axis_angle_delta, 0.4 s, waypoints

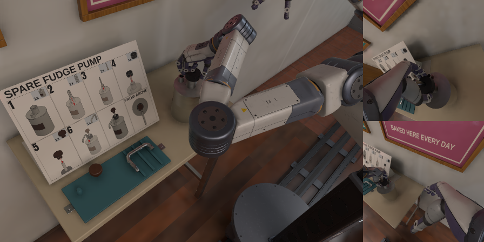R 476 149 355, -33 32 -89, 80 60 -8, 96, tips 15 -12 123, 21 106 124, 4 106 125, -13 107 122, -28 104 102. L 387 448 203, 0 0 -100, -60 -80 0, 45, tips 15 -14 124, 24 -73 126, 6 -74 126, -10 -40 66, -22 -39 59. Base. Camera -247 801 796, 57 -31 -76, -34 -93 13

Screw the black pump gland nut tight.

right position: -0.1 0.0 -0.1; rotation: 0.12 -0.15 -0.98 0.7
left position: -0.1 -0.1 -0.2; rotation: -0.55 -0.80 0.25 0.2; gripper: 2.7; thumb: 0.1 -2.0 -0.3; index: -0.1 1.1 -0.2; middle: 0.0 1.0 -0.3; ring: 0.0 0.0 -0.6; little: 0.2 0.0 -0.4
base: 0.0 0.1 0.0
